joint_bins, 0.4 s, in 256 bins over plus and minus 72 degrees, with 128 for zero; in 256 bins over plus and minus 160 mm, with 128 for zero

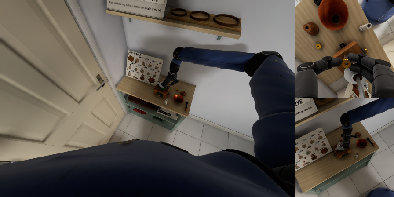R joints 77 29 -99 90 -73 -11 26, 772 -122 135, 0 1 -100, -55 83 1, 15, tips 0 -19 158, 15 15 159, -15 23 160. Torso joints 930. Base. Camera 125 2 930, 51 7 -86, 13 -99 0

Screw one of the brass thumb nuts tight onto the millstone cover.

129 127 126 128 129 129 110 33 128 127 128 128 130 128 128 129 128 128 128 128 128
